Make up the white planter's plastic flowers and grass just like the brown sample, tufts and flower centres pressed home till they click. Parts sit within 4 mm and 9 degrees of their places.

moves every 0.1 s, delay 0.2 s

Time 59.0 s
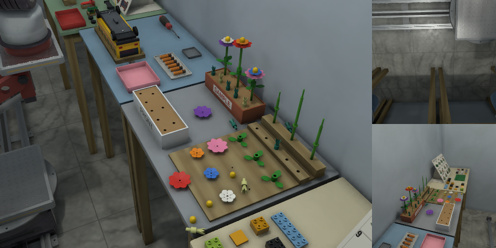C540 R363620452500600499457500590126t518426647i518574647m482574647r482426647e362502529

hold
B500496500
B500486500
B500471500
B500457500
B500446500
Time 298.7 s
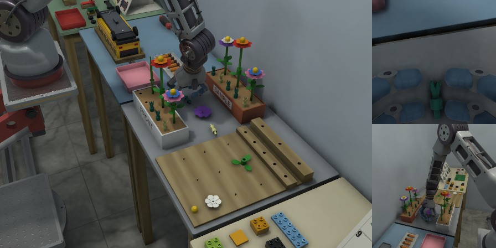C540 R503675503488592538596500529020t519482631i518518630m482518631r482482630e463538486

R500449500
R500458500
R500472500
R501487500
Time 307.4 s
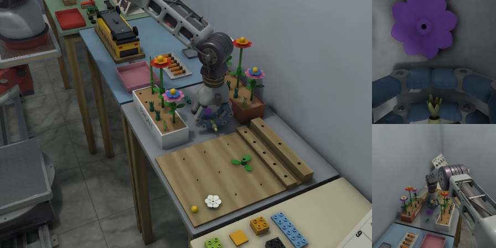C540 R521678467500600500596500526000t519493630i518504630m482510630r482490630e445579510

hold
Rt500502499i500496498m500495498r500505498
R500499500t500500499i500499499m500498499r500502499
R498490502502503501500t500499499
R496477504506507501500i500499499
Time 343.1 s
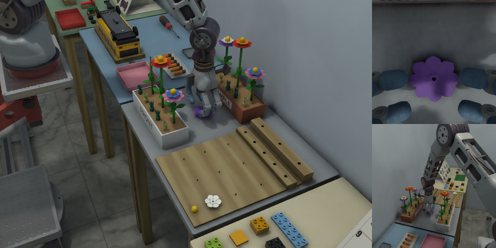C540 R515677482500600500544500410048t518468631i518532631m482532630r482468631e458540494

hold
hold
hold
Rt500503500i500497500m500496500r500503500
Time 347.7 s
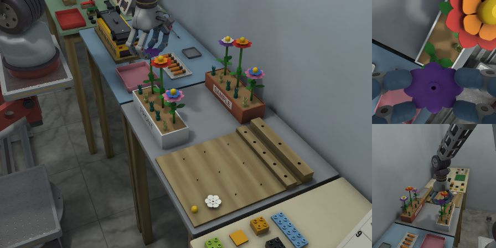C540 R476634493499600500442500418039t518472631i518527630m482527630r482473630e409505506

hold
hold
hold
R500504500
R500508500
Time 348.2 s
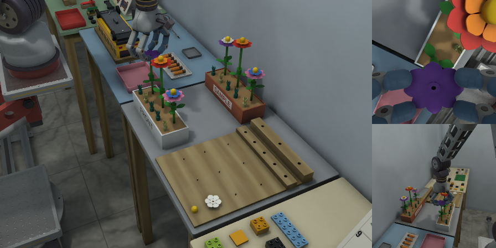C540 R476636493499600500443500418039t518472631i518527630m482527630r482473630e411506506

R500510500
R500508500
R500505500
hold
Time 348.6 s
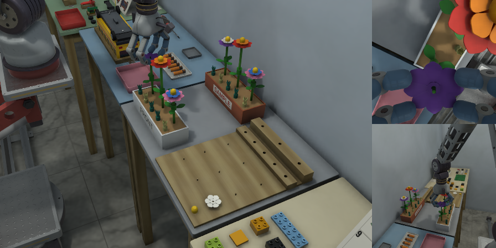C540 R475639493499600500443500418039t518472631i518527630m482527630r482473630e413506506

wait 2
Rt500502499i500498499m500498499r500502499
Rt500500501i500499500m500499500r500501500
Rt500499500i500501500m500501500r500499500
hold
Rt500498500i500502500m500502500r500498500
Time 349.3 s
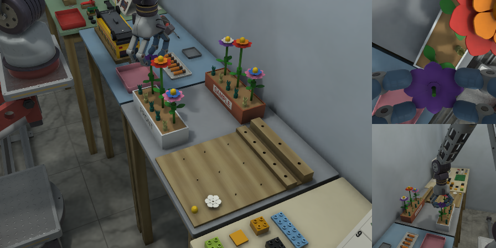C540 R476640493499600500443500418039t518472631i518527630m482527630r482473630e414507506

Rt500498500i500502500m500502500r500498500
Rt500497500i500502500m500503500r500497500
Rt500498500i500502500
hold
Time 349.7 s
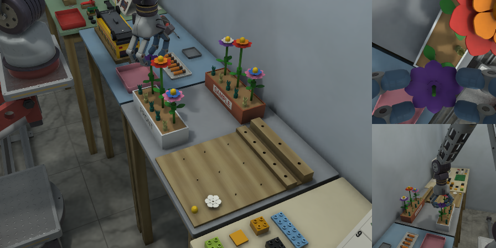C540 R476640493499600500443500418042t518470631i518529630m482528630r482472630e414507506

hold
Rt500501499r500499500
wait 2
R500491500
R500481500
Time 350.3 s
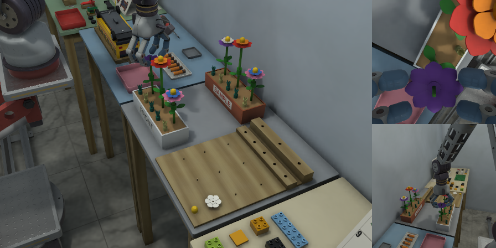C540 R476640493499600500443500418045t518469630i518531630m482530630r482469630e414507506

R502472498
R504468492500499500500
R510467477500494500500
R517472461500489500500
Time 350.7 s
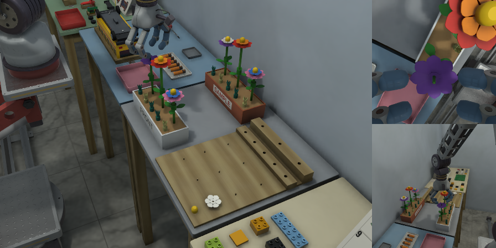C540 R476631492500600500443500418045t518469630i518531630m482530630r482469630e409505507

R522484449500484500500
R524496443500481500500
R525506441500480500500
R524512442500480500500
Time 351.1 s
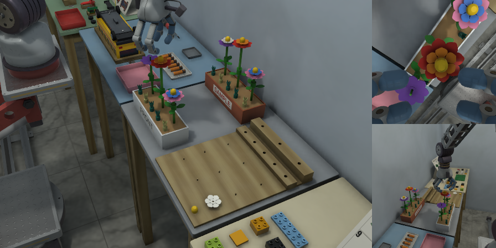C540 R484621472500600500462500408045t518469630i518531630m482530630r482469630e411506500

R522518443499480500500
R522523444499480499500
R521527445499480499500
R521531446499480499500
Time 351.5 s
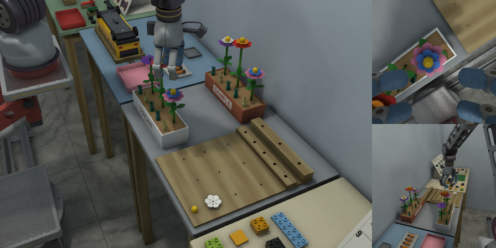C540 R493627450499600500487500401045t518469630i518531630m482530630r482469630e421512490

R521533448499481499500
R521533449500483499500
R521534450500485500500
R522536451499487500500
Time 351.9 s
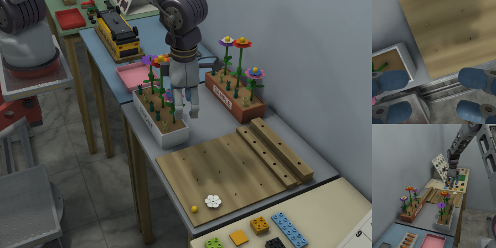C540 R502641425500600501518501402045t518469630i518531630m482530630r482469630e437529471

R522538452499489499500
R522538453499491499500
R521536457499492499500
R519532462499493499500
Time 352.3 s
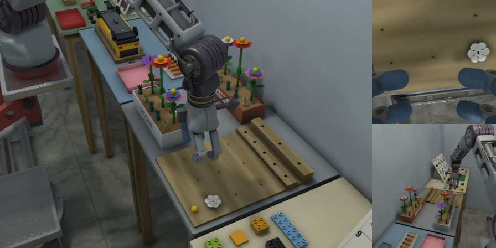C540 R511657404499600501534501406045t518469630i518531630m482530630r482469630e447549456

R514524472500495499500
R509516482500497499500
R504507491499498499500
hold
